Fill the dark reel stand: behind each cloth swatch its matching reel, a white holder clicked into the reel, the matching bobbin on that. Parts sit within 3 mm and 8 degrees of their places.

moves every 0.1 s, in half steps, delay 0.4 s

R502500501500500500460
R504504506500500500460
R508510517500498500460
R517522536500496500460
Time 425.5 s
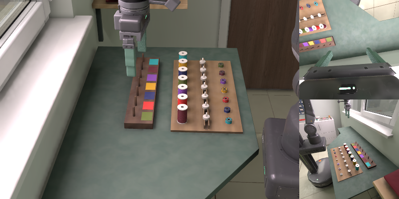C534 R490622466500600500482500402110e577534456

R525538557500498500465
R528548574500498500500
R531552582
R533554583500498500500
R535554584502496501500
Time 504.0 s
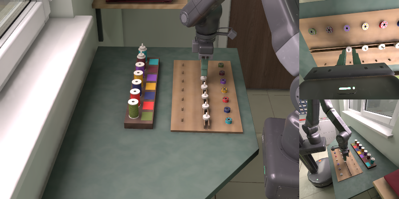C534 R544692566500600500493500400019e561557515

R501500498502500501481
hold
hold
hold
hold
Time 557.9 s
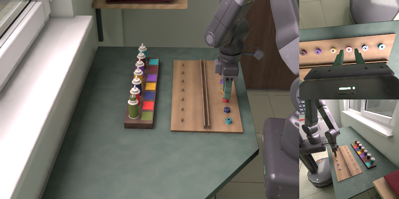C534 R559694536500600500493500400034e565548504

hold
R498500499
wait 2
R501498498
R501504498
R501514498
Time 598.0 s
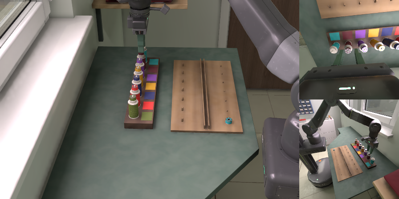C534 R489674583500600500493500400034e538575516

R575508415
R575512415
R575516415
R574520417
R574522417
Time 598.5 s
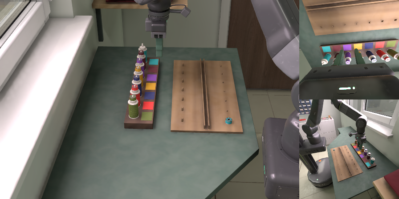C534 R507670563500600500493500400034e549557505

R574524417
R574526417
R574528419
R572530418
R571532420
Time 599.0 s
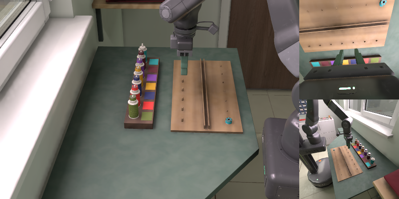C534 R526676541500600500493500400034e559547494

R570534422
R568536425
R558534434
R544532450
R526528470
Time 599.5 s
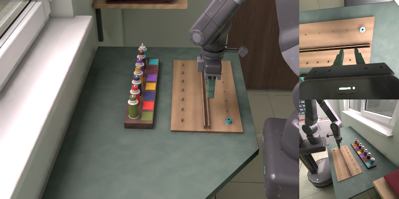C534 R545684520500600500493500400034e564542486

R512522488
R503512497
R501504498
hold
hold
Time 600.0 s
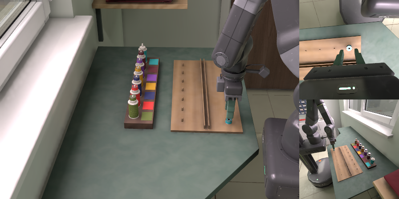C534 R557693507500600500493500400034e560544486

hold
hold
R500500500
hold
R500500500
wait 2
R500510500
R500520500
R500526500
R501526498
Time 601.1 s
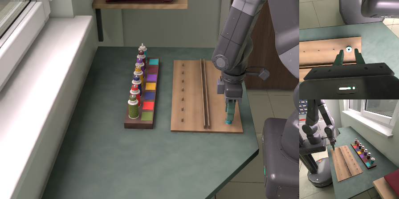C534 R557694507500600500493500400034e558545487

R501518498
R501508498
R500502500
hold
R500500500500500500483
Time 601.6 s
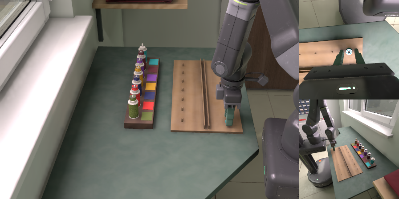C534 R557699507500600500493500400034e552549491

R501500498
hold
hold
hold
hold
R501486498
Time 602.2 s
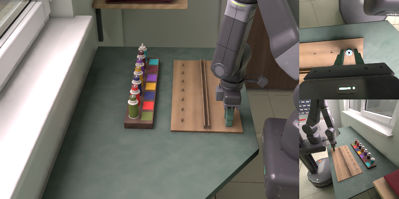C534 R557700507500600500493500400020e550551492

R499470502
R489458515
R476454533
R460454555
R446456572
R437462581
R436466583
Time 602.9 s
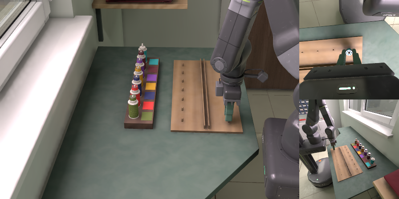C534 R557696508500600500493500400020e556546489

R436472583
R436474583
R436476583
R437478586
R436480585
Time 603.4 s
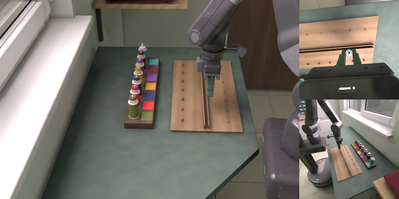C534 R544685525500600500493500400020e563544490

R436480585
R436480583
R436482585
R436484585
R436486585
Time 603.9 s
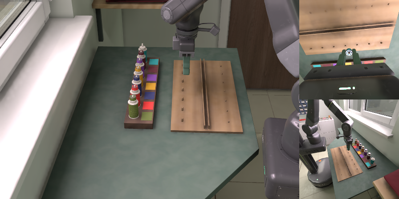C534 R525678550501600499493499400020e557550499

R436486583
R436486583
R438488584
R441492579
R451498566
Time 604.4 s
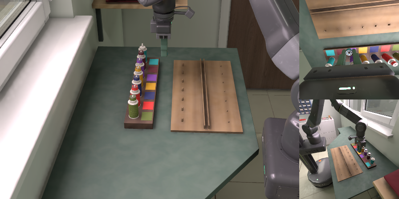C534 R507674574501600499493499400020e548562511

R463502549
R479508528
R493512510
R500508500
R501502498
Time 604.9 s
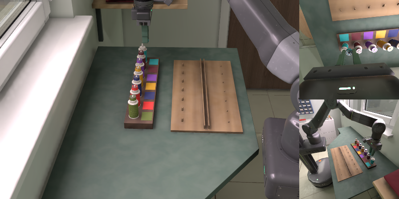C534 R492672593501600499493499400020e539580523

hold
hold
hold
hold
R503496497
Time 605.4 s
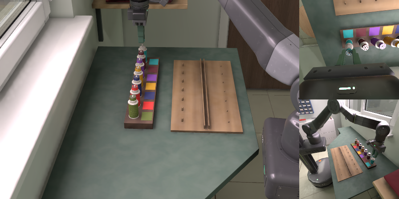C534 R488674599501600500493500400020e536586526

hold
hold
R502498496
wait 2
R501504498
R501510498
R501518498
R503522497
R503520497
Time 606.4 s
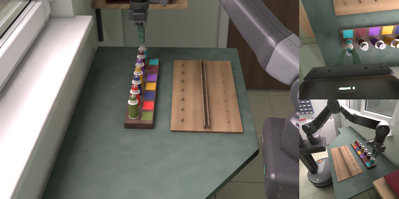C534 R488674599500600500493500400020e537586525

R501512498
R501504498
R501500498
hold
hold
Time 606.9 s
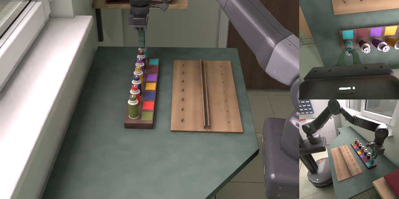C534 R489679599501600500493500400020e536587526

R501498498502500501514
hold
hold
hold
hold
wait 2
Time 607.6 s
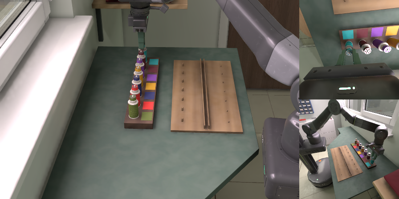C534 R488680599500600500493500400021e536588526

hold
R503482499
R503464497
R508438497
R515418496500500500540
R528402497500500500540
R539404496500500500540
R544416494500500500540
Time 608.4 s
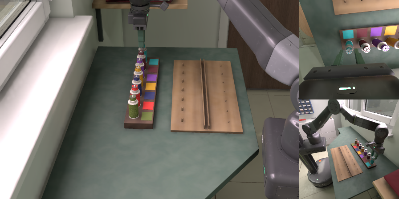C534 R488678599500600500493500400034e536586526

R543434493
R533456495
R521474496498500499500
R510488498
hold
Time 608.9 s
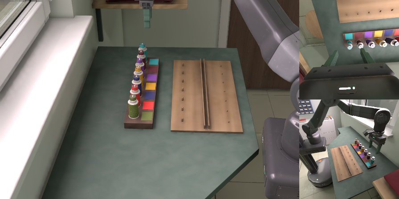C534 R496654598500600501493501400079e544573521

hold
R502498496
hold
hold
hold
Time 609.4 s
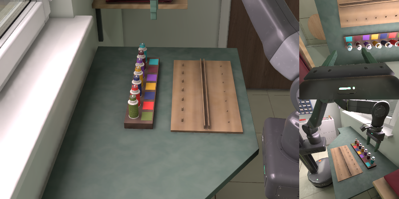C534 R501648598500600500493500400080e547569520

hold
hold
hold
hold
hold
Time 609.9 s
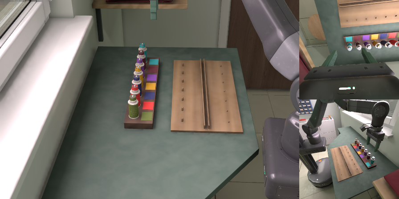C534 R501648598500600500493500400080e547569520

hold
hold
hold
hold
hold
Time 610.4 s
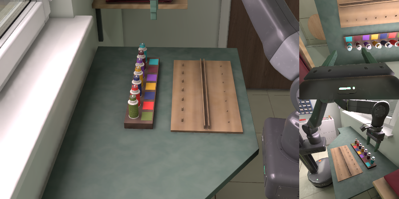C534 R501648598500600500493500400080e547569520

done
